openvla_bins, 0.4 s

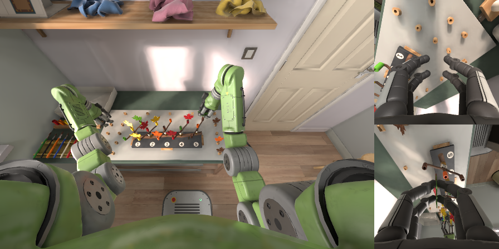R 86 -61 673, -30 46 83, -19 83 -53, 0, tips 18 -6 147, 18 6 147, -18 5 146, -18 -8 146. L -495 -27 779, 17 43 89, -59 -68 44, 27, tips 19 21 147, 18 -22 147, -18 -21 147, -18 21 147. Base. Head 0 57. Camera 1625, 0 -54 -84

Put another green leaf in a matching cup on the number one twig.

60 122 97 130 138 147 0 128 128 128 128 128 128 128 128 128 128 128 128 128 128 128 128 128 128 55 128 128 128 128 128 128 128 128 128 128 128 128 128 128 128 128 128
